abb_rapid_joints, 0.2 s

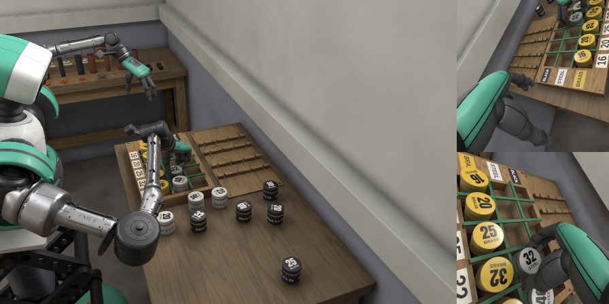R joints 75 33 -66 115 58 -75 30, 466 25 925, -1 0 -100, 70 71 -1, 44, tips 15 16 125, 24 75 125, 6 75 125, -10 43 56, -22 42 51. L joints 51 103 -30 108 124 -68 -36, 426 392 1041, -2 0 -100, -71 70 1, 93, tips 15 7 124, 24 -101 126, 7 -101 125, -10 -40 66, -21 -39 60. Torso joints 211. Base. Camera 280 -1004 1642, 29 80 -54, 94 -34 -1
T_ROB_R: MoveAbsJ [75.5,33.4,-66.5,115.3,57.5,-74.9,30.2], vmax, fine, tool0;
T_ROB_R: g_MoveTo 44.4;
T_ROB_R: Set_thumb [14.5,15.9,124.6];
T_ROB_R: Set_index [24.1,75.3,125.4];
T_ROB_R: Set_middle [5.6,75.3,125.4];
T_ROB_R: Set_ring [-10.4,42.5,55.9];
T_ROB_R: Set_little [-22.0,42.0,50.7];
T_ROB_L: MoveAbsJ [51.1,103.2,-30.3,107.8,124.4,-68.3,-35.8], vmax, fine, tool0;
T_ROB_L: g_MoveTo 93.3;
T_ROB_L: Set_thumb [14.8,7.3,124.3];
T_ROB_L: Set_index [24.1,-101.2,125.6];
T_ROB_L: Set_middle [6.5,-100.8,125.5];
T_ROB_L: Set_ring [-9.7,-40.2,66.0];
T_ROB_L: Set_little [-21.4,-38.7,59.6];
Set_torso [211.3];
Set_base [0.0,0.0,0.0];

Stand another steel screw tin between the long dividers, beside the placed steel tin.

T_ROB_R: g_MoveTo 56.4;
T_ROB_R: Set_thumb [14.5,8.9,124.6];
T_ROB_R: Set_index [24.1,82.3,125.4];
T_ROB_R: Set_middle [5.6,82.3,125.4];
T_ROB_R: Set_ring [-9.4,39.5,58.9];
T_ROB_R: Set_little [-22.0,41.0,51.7];
T_ROB_L: Set_thumb [14.9,7.4,123.9];
T_ROB_L: Set_index [24.1,-101.1,125.6];
T_ROB_L: Set_middle [6.4,-101.3,124.8];
T_ROB_L: Set_ring [-9.7,-40.3,65.7];
T_ROB_L: Set_little [-21.2,-38.6,59.7];
Set_base [0.0,-0.1,0.0];
